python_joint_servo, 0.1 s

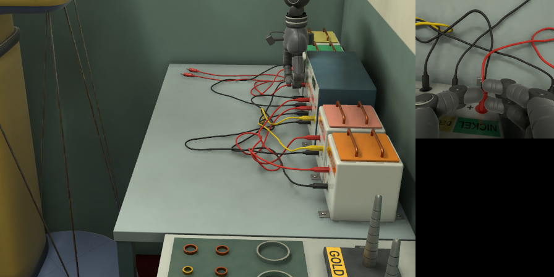R joints 85 21 -109 89 -69 -7 65, 781 -43 72, 4 0 -100, -6 100 -1, 0, tips 0 -14 159, 15 6 160, -15 11 160. Torso joints 878. Base. Camera 605 -1704 682, -4 90 -43, 100 5 0
arm.servo_j([1.483, 0.366, -1.899, 1.558, -1.201, -0.117, 1.135])
arm.gripper.move(0.000)
arm.move_thumb(0.000, -0.014, 0.159)
arm.move_index(0.015, 0.006, 0.160)
arm.move_middle(-0.015, 0.011, 0.160)
torso.move(0.878)
base.move(0.000, 0.000, 0.000)

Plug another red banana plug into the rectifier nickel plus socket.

arm.servo_j([1.484, 0.368, -1.896, 1.563, -1.202, -0.122, 1.137])
arm.move_thumb(0.000, -0.010, 0.154)
arm.move_index(0.015, 0.008, 0.157)
arm.move_middle(-0.015, 0.010, 0.157)
